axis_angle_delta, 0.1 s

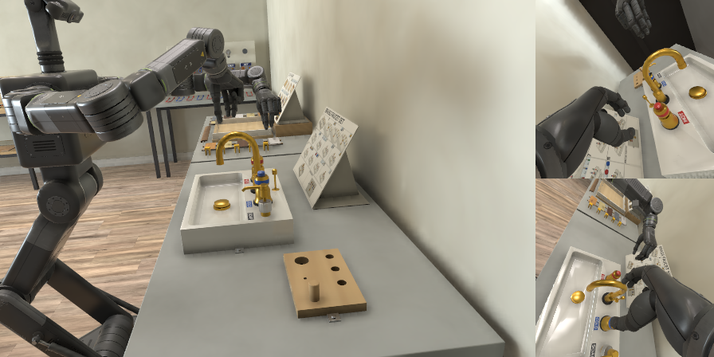R 482 -117 337, 2 0 -100, 37 93 1, 69, tips 15 5 124, 24 89 125, 7 89 125, -10 41 66, -22 39 59. L 620 124 252, 5 -34 -94, -16 93 -34, 29, tips 15 -25 125, 23 -69 125, 7 -69 125, -10 -40 66, -21 -39 60. Base. Camera 507 -1207 519, 7 94 -33, 99 -10 -6

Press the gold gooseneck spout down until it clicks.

right position: -1.4 -3.2 1.0; rotation: 0.03 0.05 -1.00 9.5; gripper: 6.9; thumb: 0.0 0.0 0.0; index: 0.0 0.0 0.0; middle: 0.0 0.0 0.0; ring: 0.0 0.0 0.0; little: 0.0 0.0 0.0
left position: 0.0 0.0 0.0; gripper: 2.9; thumb: 0.0 0.0 0.0; index: 0.0 0.1 0.0; middle: 0.0 0.1 0.0; ring: 0.0 -0.1 -0.1; little: 0.0 0.0 0.0
base: 0.0 0.0 0.0
